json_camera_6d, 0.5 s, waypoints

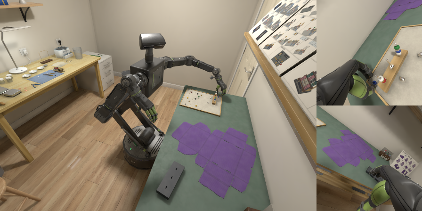R -67 55 894, -6 80 60, 89 31 -32, 96, tips 15 -12 123, 21 106 124, 4 106 125, -13 107 122, -28 104 102. L 602 -113 1522, -6 79 60, -67 -48 56, 23, tips 15 -28 124, 24 -65 125, 6 -66 125, -10 -41 66, -21 -39 60. Base. Camera 835, 6 -80 -60
{"right": {"position": [-0.067, 0.055, 0.894], "rotation": [0.447, -0.517, 0.730, 0.892, 0.315, -0.323], "gripper": 0.096, "thumb": [0.015, -0.012, 0.123], "index": [0.021, 0.106, 0.124], "middle": [0.004, 0.106, 0.125], "ring": [-0.013, 0.107, 0.122], "little": [-0.028, 0.104, 0.102]}, "left": {"position": [0.602, -0.113, 1.522], "rotation": [-0.736, 0.373, -0.565, -0.674, -0.479, 0.562], "gripper": 0.023, "thumb": [0.015, -0.028, 0.124], "index": [0.024, -0.065, 0.125], "middle": [0.006, -0.066, 0.125], "ring": [-0.010, -0.041, 0.066], "little": [-0.021, -0.039, 0.060]}, "base": [0.000, 0.000, 0.000]}

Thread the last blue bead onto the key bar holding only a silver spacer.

{"right": {"position": [-0.067, 0.054, 0.894], "rotation": [0.447, -0.517, 0.731, 0.893, 0.314, -0.323], "gripper": 0.096, "thumb": [0.015, -0.012, 0.123], "index": [0.021, 0.106, 0.124], "middle": [0.004, 0.106, 0.125], "ring": [-0.013, 0.107, 0.122], "little": [-0.028, 0.104, 0.102]}, "left": {"position": [0.600, -0.092, 1.536], "rotation": [-0.736, 0.373, -0.565, -0.675, -0.478, 0.562], "gripper": 0.023, "thumb": [0.015, -0.027, 0.124], "index": [0.024, -0.064, 0.125], "middle": [0.006, -0.066, 0.125], "ring": [-0.010, -0.041, 0.065], "little": [-0.021, -0.039, 0.060]}, "base": [0.000, 0.000, 0.000]}
